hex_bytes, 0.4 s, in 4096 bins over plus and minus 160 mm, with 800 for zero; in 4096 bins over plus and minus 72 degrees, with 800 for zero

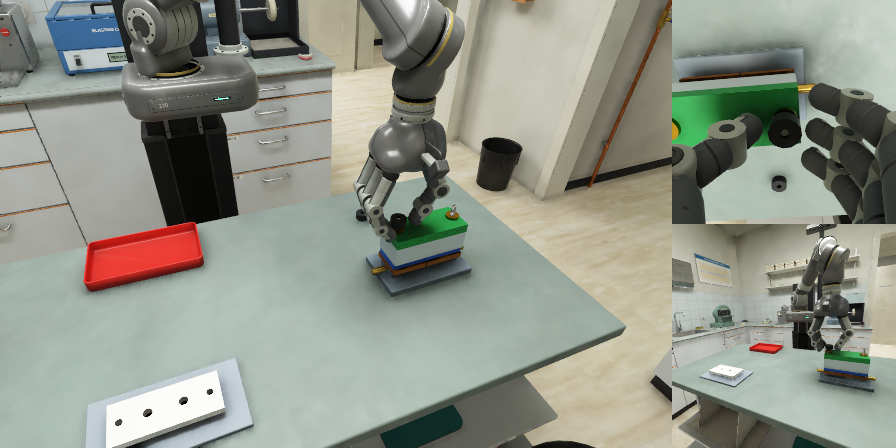R 112 409 569, 0 100 0, -97 0 -25, 35, tips 0 -30 176, 30 28 178, 0 28 178, -30 27 178. Base. Camera 545, 1 60 80, 100 -2 0

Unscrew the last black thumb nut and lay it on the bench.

8087FF8008017FDCA1CC88008358018007D27FF8007D28018007D67FF800800800
